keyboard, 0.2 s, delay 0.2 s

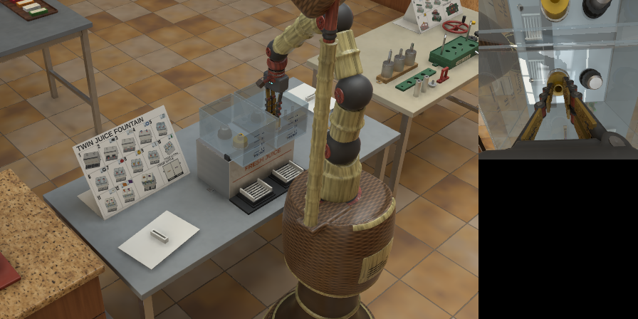R 148 1344 2057, -1 100 0, -67 0 74, 21. Base. Camera 1616, 1 61 79, 100 -1 0

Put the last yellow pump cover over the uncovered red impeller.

> f5 x10
